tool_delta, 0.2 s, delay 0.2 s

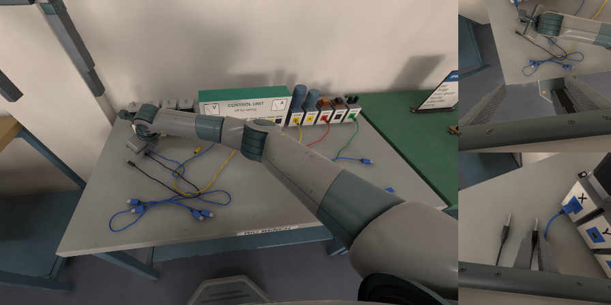R -353 573 501, -44 86 24, 49 0 87, 13. L -300 168 289, 0 100 0, 99 0 12, 128. Base. Camera 591, 0 75 66, 100 0 0

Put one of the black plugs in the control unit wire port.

R505500491500500500487 L500500500500500500500 B500500500
